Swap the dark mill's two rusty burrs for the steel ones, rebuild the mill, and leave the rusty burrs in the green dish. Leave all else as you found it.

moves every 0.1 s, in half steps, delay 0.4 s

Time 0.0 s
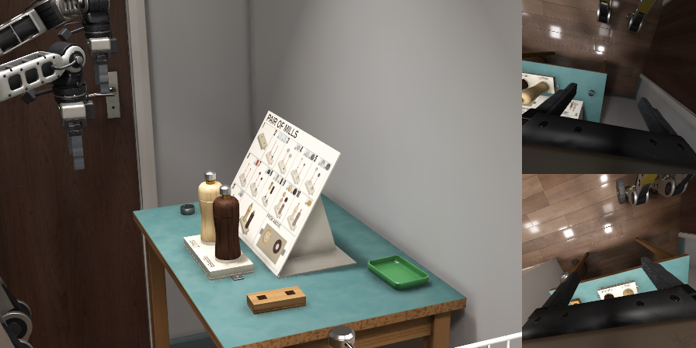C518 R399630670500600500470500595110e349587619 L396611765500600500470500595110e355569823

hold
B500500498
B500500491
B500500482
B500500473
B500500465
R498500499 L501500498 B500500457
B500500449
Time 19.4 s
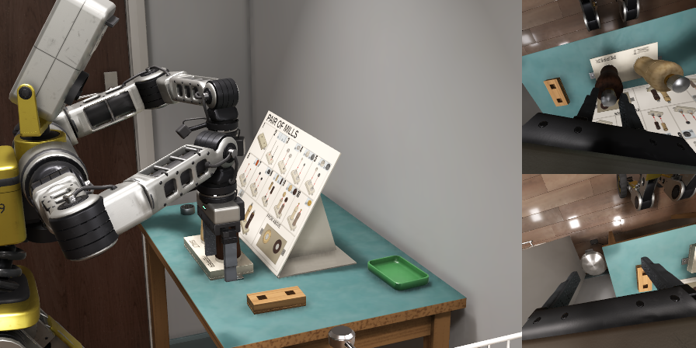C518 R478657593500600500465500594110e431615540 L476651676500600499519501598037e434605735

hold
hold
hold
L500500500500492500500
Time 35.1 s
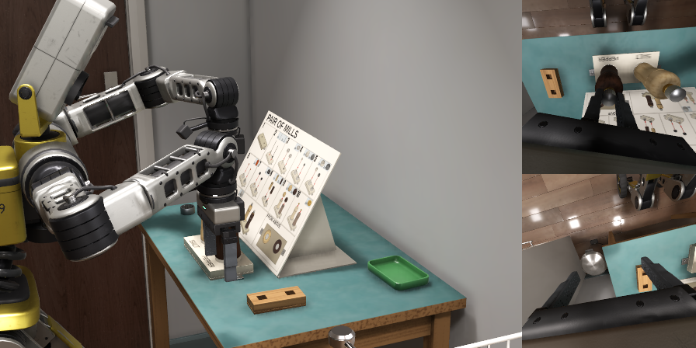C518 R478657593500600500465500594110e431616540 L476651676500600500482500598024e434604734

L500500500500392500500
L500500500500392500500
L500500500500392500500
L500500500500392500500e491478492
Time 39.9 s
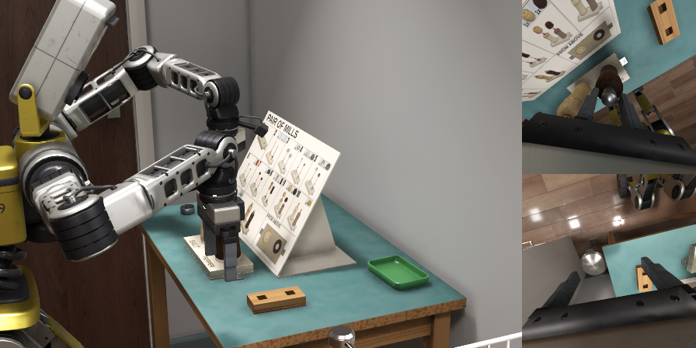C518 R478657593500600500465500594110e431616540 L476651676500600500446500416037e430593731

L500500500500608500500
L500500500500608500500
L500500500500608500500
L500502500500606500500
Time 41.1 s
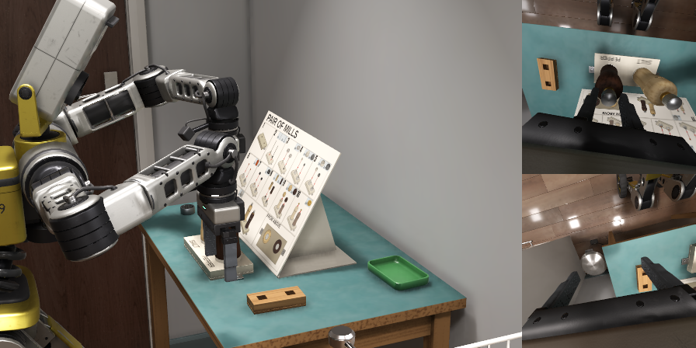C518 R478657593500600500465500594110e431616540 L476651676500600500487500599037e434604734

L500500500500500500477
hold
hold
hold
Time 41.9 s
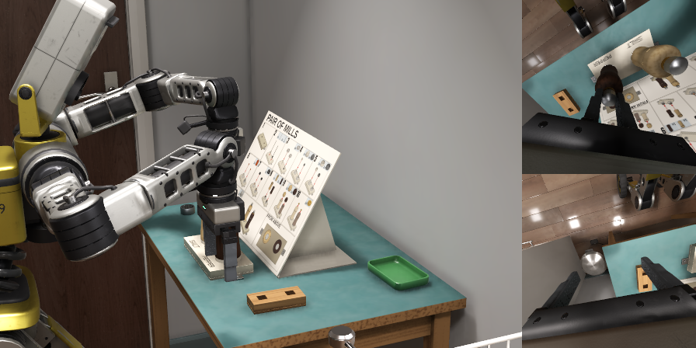C518 R478657593500600500465500594110e431616540 L476651676500600500535500594024e435606734

L500500500500400500500
L500500500500400500500
L500500500500400500500e495482497
L500502500500400500500
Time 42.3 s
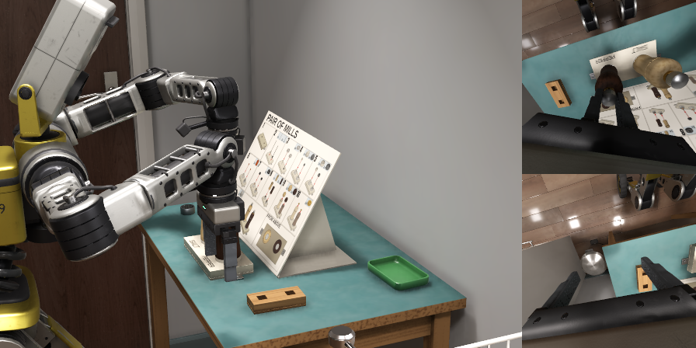C518 R478657593500600500465500594110e431616540 L476650676500600500495500600024e434605734

L500502500500400500500
L500502500500400500500
L500502500500400500500e493480496
L500502500500400500500
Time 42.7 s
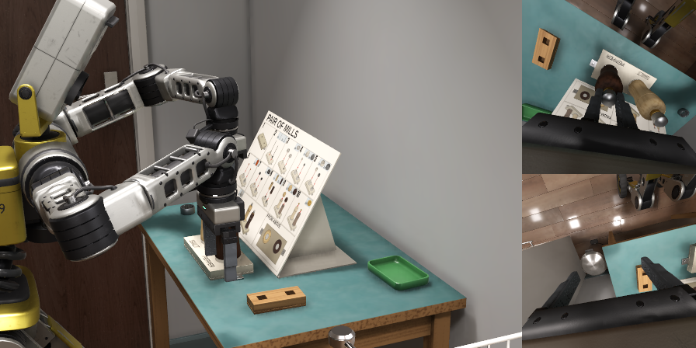C518 R478657593500600500465500594110e431616540 L476650676500600500428500569024e433601734

L500502500500400500500
L500502500500400500500
L500502500500400500500
L500502500500400500500e491478492
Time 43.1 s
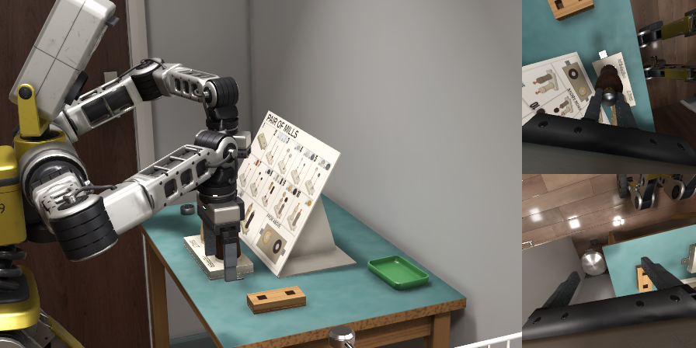C518 R478657593500600500465500594110e431616540 L476650676500600500400500501024e432597733

L500502500500400500500
L500502500500400500500
L500502500500406500500
L500502500500442500500
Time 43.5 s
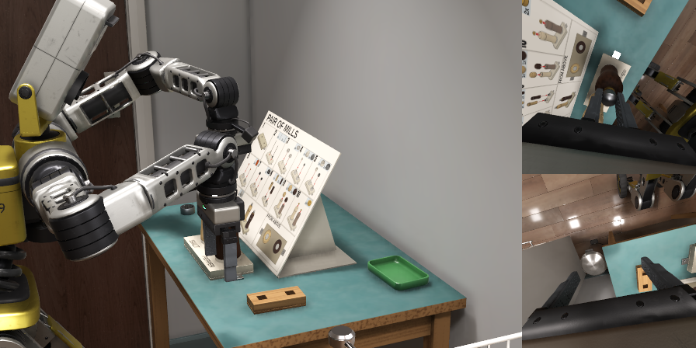C518 R478657593500600500465500594110e431616540 L476650676500600500420500439024e431595732

L500502500500480500500
hold
hold
L500498500
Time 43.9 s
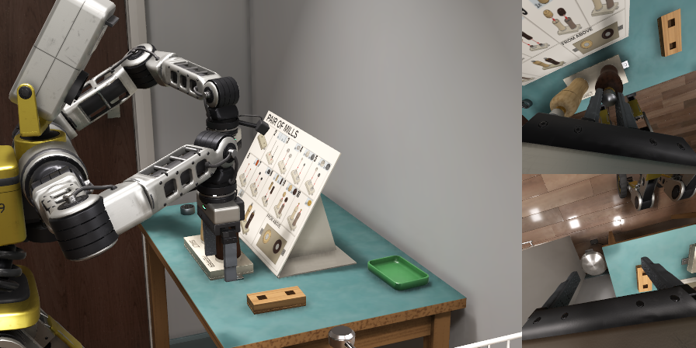C518 R478657593500600500465500594110e431616540 L476650676500600500487500401024e429590730

L500496500
hold
hold
hold
L500474500
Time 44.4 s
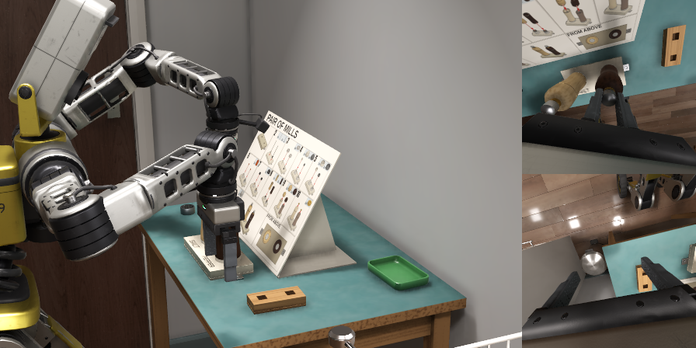C518 R478657593500600500465500594110e431616540 L476650676500600500491500400024e429590730

L496450502
L482452512500498500500
L468472527500496500500e472476529
L449500546500494500500e462480556
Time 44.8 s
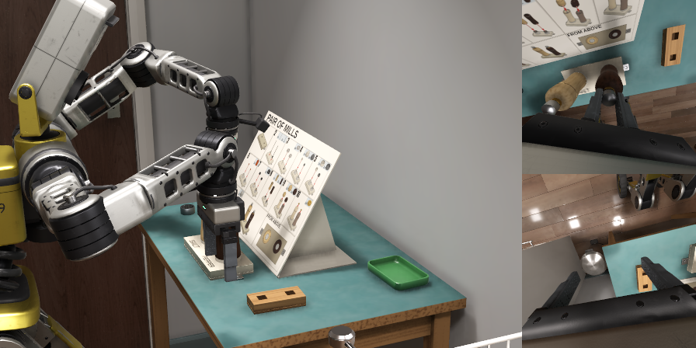C518 R478657593500600500465500594110e431616540 L476650676500600500491500400024e428589730

L433522559500494500500e456488576
L426534567499492502500e451494580
L427536569501492503500
L431542570501492503500
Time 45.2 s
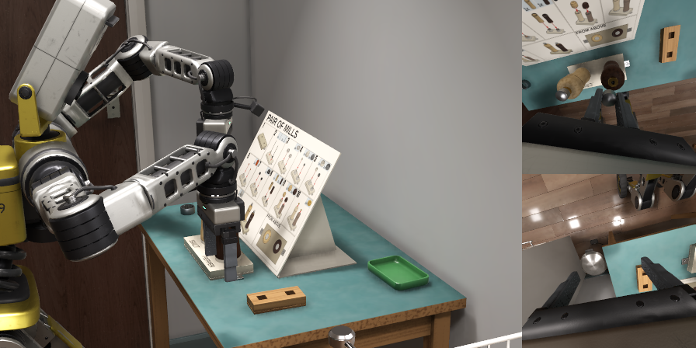C518 R478657593500600500465500594110e431616540 L471641680501600500493500400024e422584737

L441546574500492500500
L450552577500490500500
L461558579502490501500
L472564580502492501500
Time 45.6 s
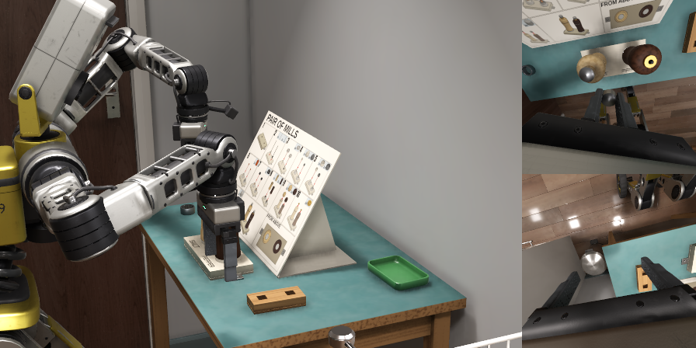C518 R478657593500600500465500594110e431616540 L456649695500600500498500400024e411584754

L480568580500492500500
L483568582500492500500e456540546
L484568580502492501500e458538540
L485568578502492501500
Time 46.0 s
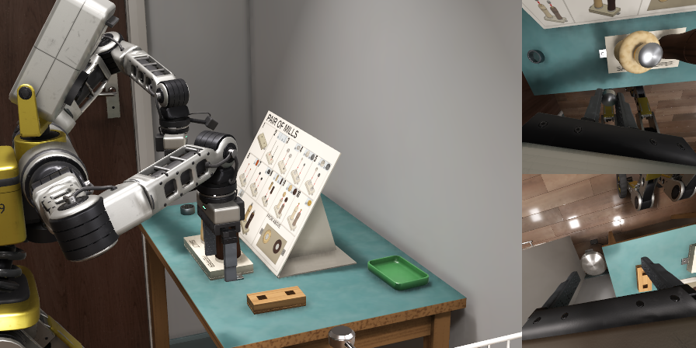C518 R478657593500600500465500594110e431616540 L446661712500600500506500400024e400591768

L486570574500492500500e459560538
L489572555e474564529
L493570529503498499500e493558519
L498554511503498499500e503540509
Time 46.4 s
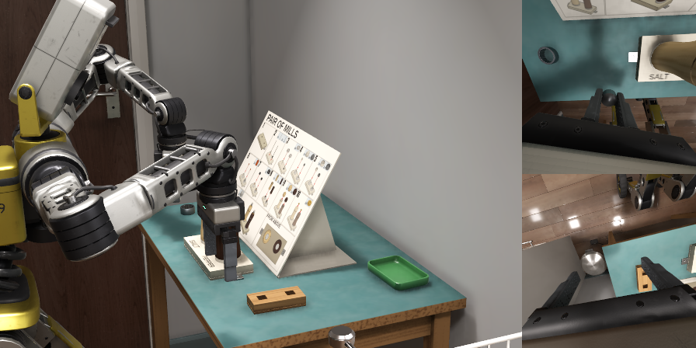C518 R478657593500600500465500594110e431616540 L442676730500600500512500401024e391601778

L501534503
L502516501
hold
hold
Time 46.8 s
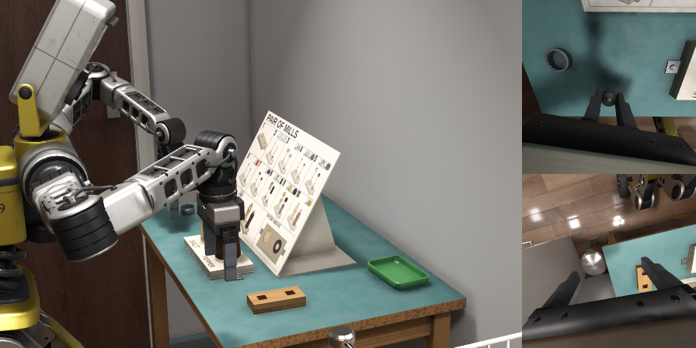C518 R478657593500600500465500594110e432616540 L440691739499600501515501401024e388613783

hold
L498500499500500500513
hold
L500500500
hold
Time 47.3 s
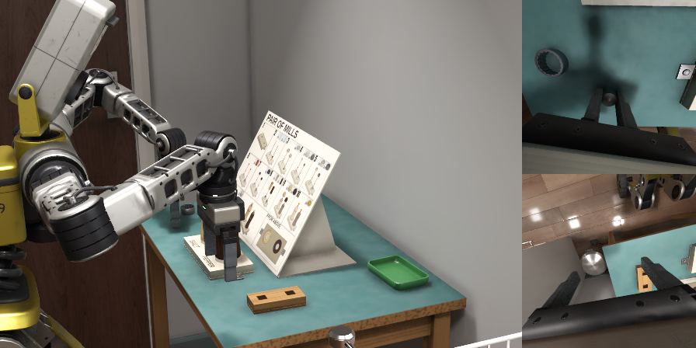C518 R478657593500600500465500594110e432616540 L440694740500600501515501401024e389614783

L500486500
L500460500
L506436490500504500505
L515420474500510500500
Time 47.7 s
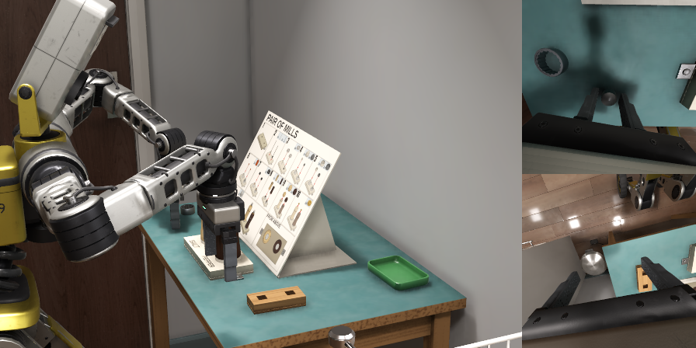C518 R478657593500600500465500594110e432616540 L440694740500600501515501401037e389614783

L524414459500516500500
L531416448500520500500e540454471
L532420442499522502500e544450464
L533420441499524502500
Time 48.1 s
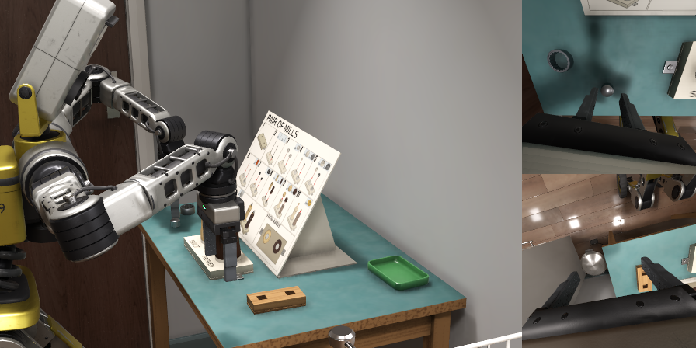C518 R478657593500600500465500594110e432616540 L441684738500600501513501401042e387611783

L535420442500524500500
L534420443500522500500
L534424439500522500500
L538432434498524499500
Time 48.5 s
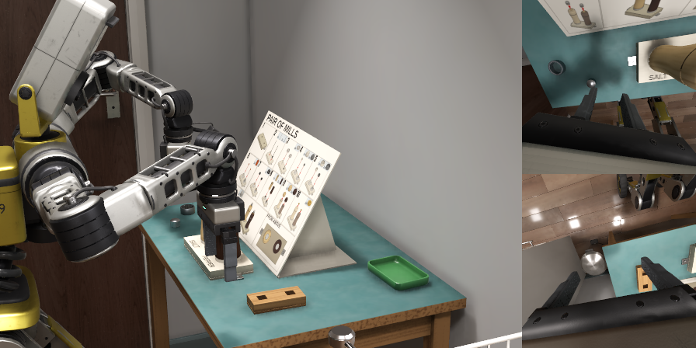C518 R478657593500600500465500594110e432616540 L448664725500600501495500400042e397599774

L543444426498524499500
L547458419500524500500e555474429
L549474413500524500500
L550488411500524500500
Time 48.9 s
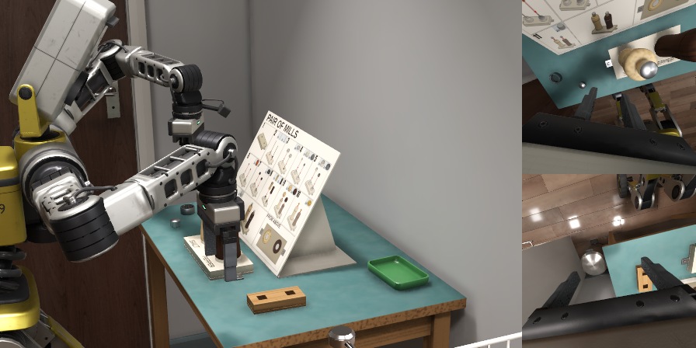C518 R478657593500600500465500594110e432616540 L456647712500600500478500402042e407592764

L552500412500522500500
L551506414498522499500
L542520427498518499500
L529542452499512497500
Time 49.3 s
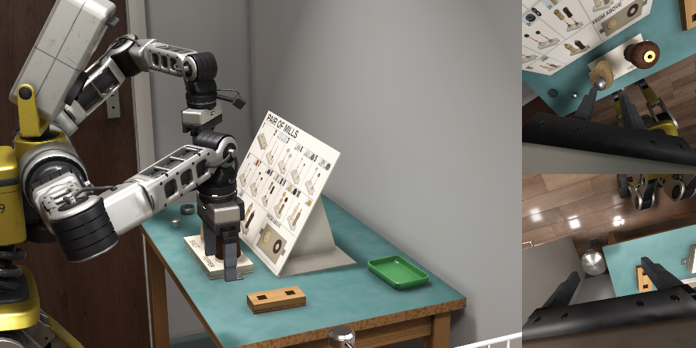C518 R478657593500600500465500594110e432616540 L467640693500600501460500408042e420588747

L516556475499506497500
L507554493
L502538501
L499518502
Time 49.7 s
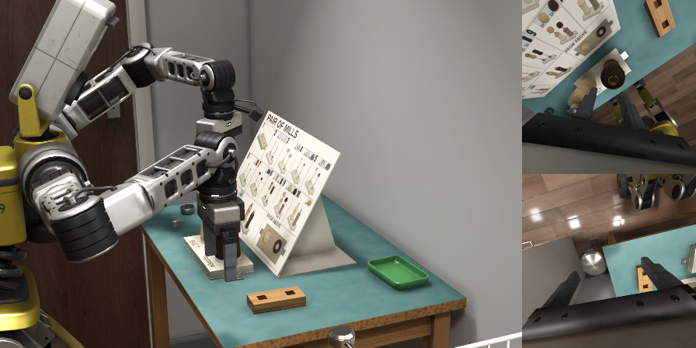C518 R478657593500600500465500594110e432616540 L475645677500600500449500414042e429592732

L500504500500500500500
hold
hold
L502500501
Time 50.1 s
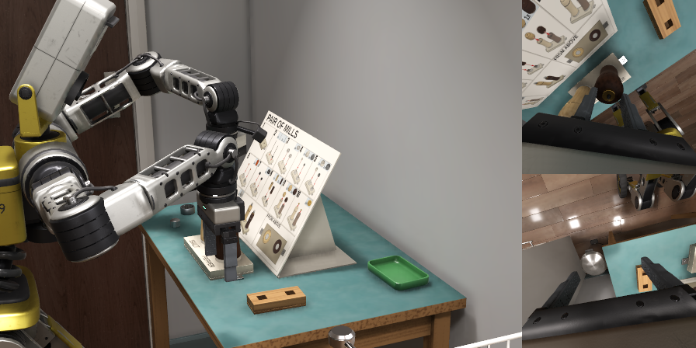C518 R478657593500600500465500594110e432616540 L476653676500600500448500415042e431596733

L502500501500498500468
L502500501
L500500500500500500500
hold
L500496500
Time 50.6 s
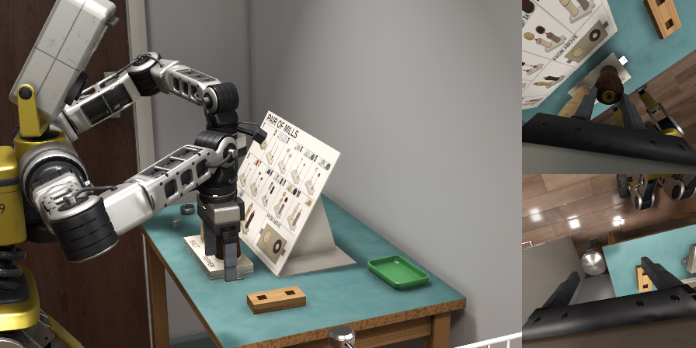C518 R478657593500600500465500594110e432616540 L476653676500600500448500415042e431596732

L500476500
L500456500
L493448503500502500500
L484456511500506500500e483474508
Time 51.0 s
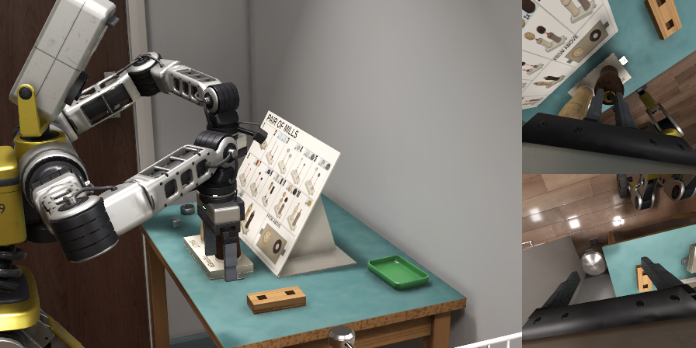C518 R478657593500600500465500594110e432616540 L476653676500600500448500415020e431596732

L462480526500516500500
L439510539500526500500
L426528548499532502500
L424534551501534503500
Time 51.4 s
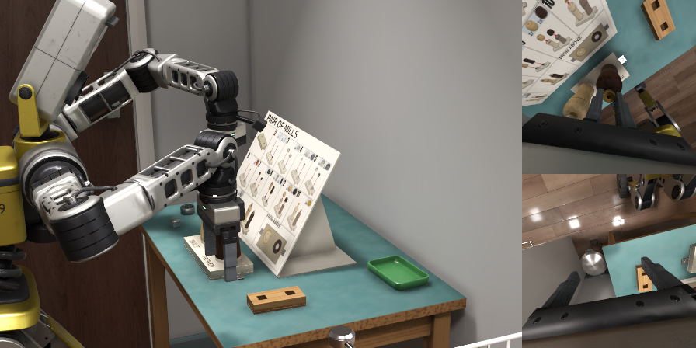C518 R478657593500600500465500594110e432616540 L475645677500600500447500415020e429591733

L427538555502534501500
L433544557500534500500
L445552560499536502500
L456558562501536503500
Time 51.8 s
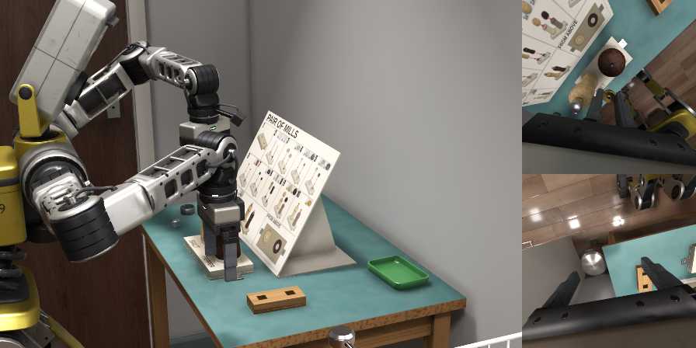C518 R478657593500600500465500594110e432616540 L462647686500600500431500427020e422592748

L467564567502534501500e460538558
L476568568500534500500e458540554
L482570569500534500500
L483574570502534501500
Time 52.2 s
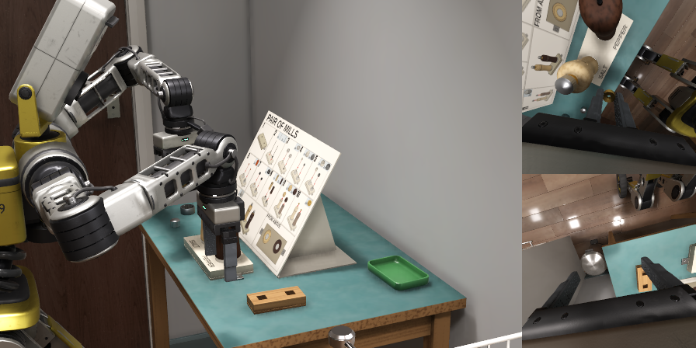C518 R478657593500600500465500594110e432616540 L449657698500600500414500448020e413599763

L484574566500534500500
L485572560500532500500
L490572541500522500500
L495568523
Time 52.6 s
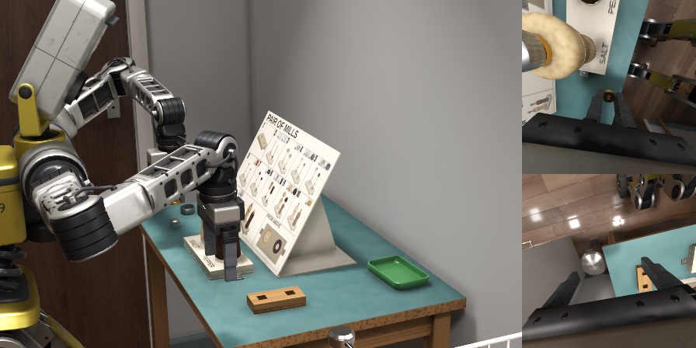C518 R478657593500600500465500594110e432616540 L444672713500600500404500472020e404609775

L499552509
L501532503501500498500e508508495
L500516500
L501504498500500500500
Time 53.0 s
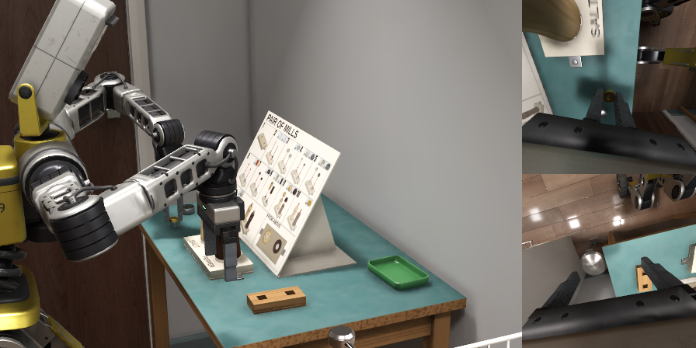C518 R478657593500600500465500594110e432616540 L441688724500600500400500491020e398619780

hold
L500498500
L500498500500500500514
L500500500
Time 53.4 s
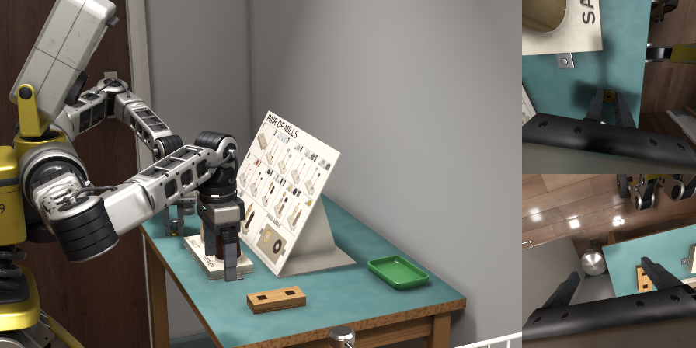C518 R478657593500600500465500594110e432616540 L441695725500600500400500492020e399620780

hold
hold
L500494500
L500472500
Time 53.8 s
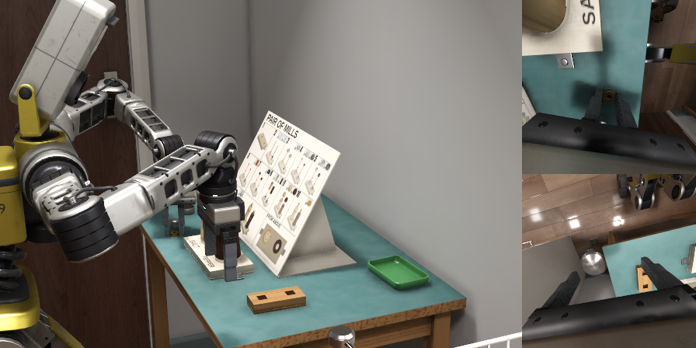C518 R478657593500600500465500594110e432616540 L441695725500600500400500492034e399620780

L501446498500498500540
L504432491496492495540
L507430481492484490529
L511432476490476489500
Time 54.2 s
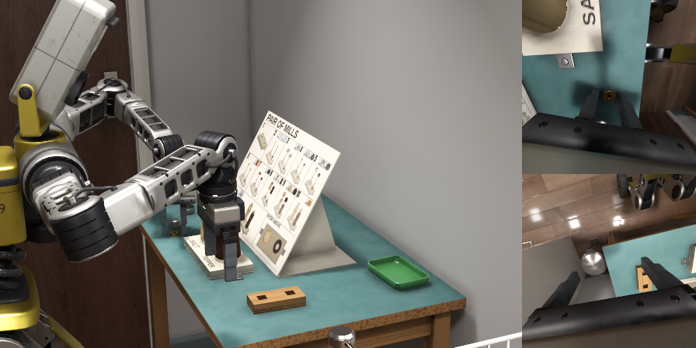C518 R478657593500600500465500594110e432616540 L441692725500600500400500492034e398619780

L514434471487470487500
L514436466485468486500e489472498
L514436466486468484500e492468495
L516436468486470484500
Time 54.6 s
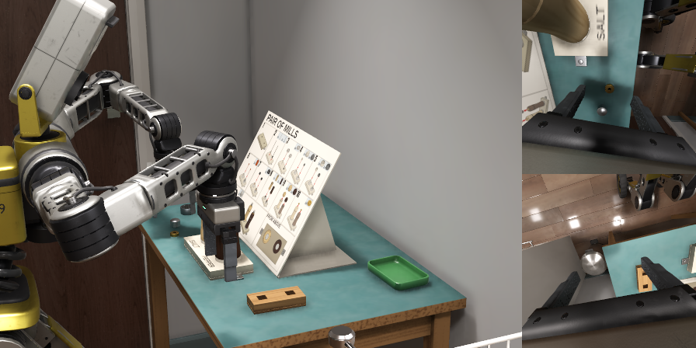C518 R478657593500600500465500594110e432616540 L443677721506600496402505480081e395613780

L515436469485470486500
L515436469485470486500
L515434469486470484500
L515434469488470485500
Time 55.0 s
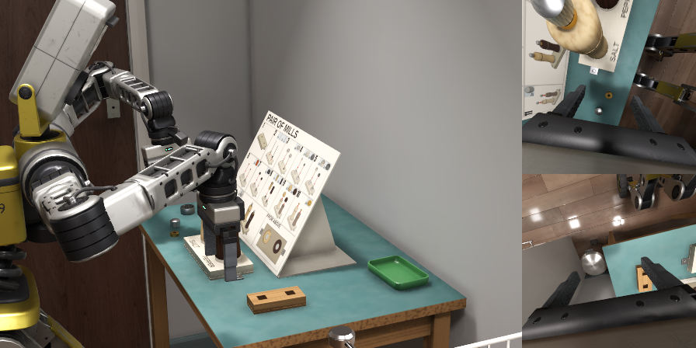C518 R478657593500600500465500594110e432616540 L446663714520597488411513456081e393607779

L515438469487468487500
L515444469485468486500e501464484
L516452468486470484500e502464482
L516464465486470484500e510468478
